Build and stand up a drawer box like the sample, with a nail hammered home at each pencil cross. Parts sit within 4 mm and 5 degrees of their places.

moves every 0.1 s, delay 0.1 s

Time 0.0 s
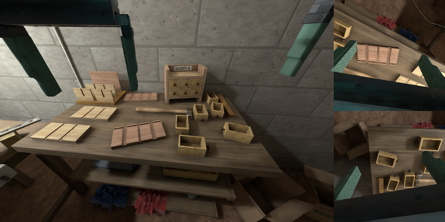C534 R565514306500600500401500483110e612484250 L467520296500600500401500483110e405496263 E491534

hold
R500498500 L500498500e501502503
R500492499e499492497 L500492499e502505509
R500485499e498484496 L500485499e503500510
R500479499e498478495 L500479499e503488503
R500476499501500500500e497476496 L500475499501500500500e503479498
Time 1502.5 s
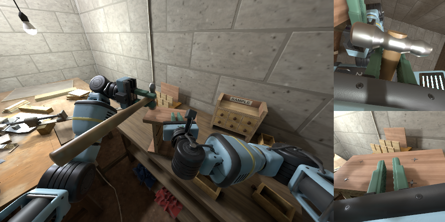C534 R505568348493511599600502507013e584577299 L486540335593510465511401500025e429578292 E496535

L499594503e495550475
L498525503e497514493
L499421501e500454522
L503440501
L502544500
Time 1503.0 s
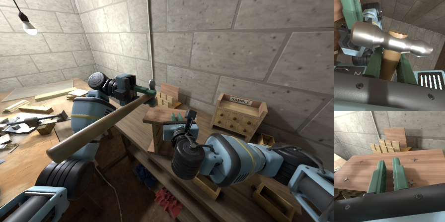C534 R505568348493511599600502507013e584577299 L486544335593511465511401499025e428578293 E496535

L499592503
L497503503
L501416502
L502456501
L502566501
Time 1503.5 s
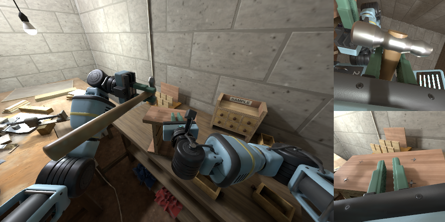C534 R505568348493511599600502507013e584577299 L486541335593511465511401499025e429578292 E496535

L498581503
L498478502
L501415502e498449525
L502474500e497484508
L501583501e496544478
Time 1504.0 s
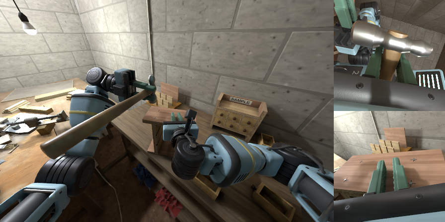C534 R505568348493511599600502507013e584577299 L486542335593511465512401499025e428579292 E496535

L498566503e499538482
L498455502e501476512
L502419502
L502497499
L500592502
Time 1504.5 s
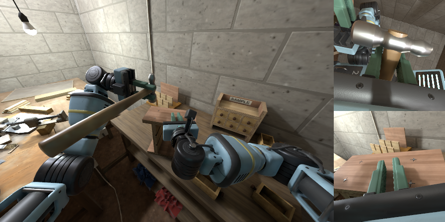C534 R505568348493511599600502507013e584577299 L486545335593511465512401499025e428581291 E496535

L498547503
L499435501
L502428502
L502520500
L500594503
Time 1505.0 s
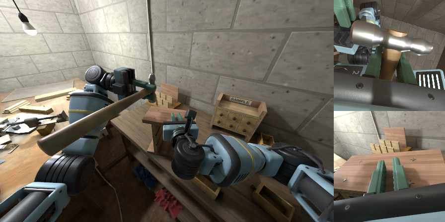C534 R505568348493511599600502507013e584577299 L486555336593510465511401501025e429583291 E496534

L498525503
L499421501e499454522
L503441501e498465517
L502546501e497524488
L499591503
